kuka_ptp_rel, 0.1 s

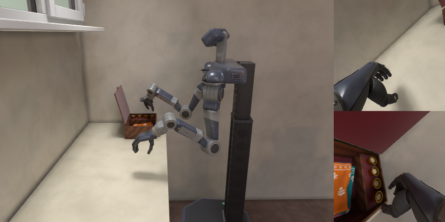R joints 8 36 -7 85 -36 -98 20, 533 -364 957, -25 -31 -92, 74 -67 3, 28, tips 14 17 124, 14 77 126, 6 43 74, -10 40 66, -22 39 59. L joints 70 11 -40 115 29 -80 -24, 448 338 932, 18 -1 -98, -98 3 -18, 49, tips 15 -15 125, 21 -79 125, 4 -79 125, -13 -80 121, -28 -82 109. Torso joints 614. Base. Camera 173 1579 1542, 11 -95 -29, -99 -12 0

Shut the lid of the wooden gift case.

R: PTP_REL {A1 -0.21, A2 -0.22, A3 -0.20, A4 0.95, A5 0.55, A6 0.19, A7 -0.75}
R: GRIP(28.5)
L: GRIP(49.3)
